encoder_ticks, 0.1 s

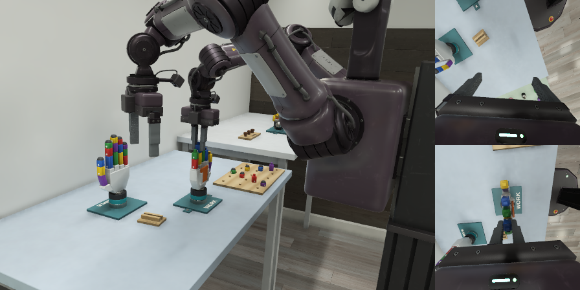R joints 129 3 -120 83 -67 42 70, 506 7 199, 1 0 -100, -99 -14 -1, 17. L joints 160 43 -147 105 -81 43 -163, 442 311 271, 0 -1 -100, -91 41 0, 110. Torso joints 627. Base. Camera -105 860 466, 52 -82 -24, -84 -54 5
3520,2082,680,2989,1281,2523,2842,17,3871,2539,378,3245,1130,2536,191,110,627,0,0,2048

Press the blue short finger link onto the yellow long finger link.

3501,2080,674,2990,1290,2508,2846,0,3865,2535,378,3238,1132,2538,189,110,626,0,0,2048
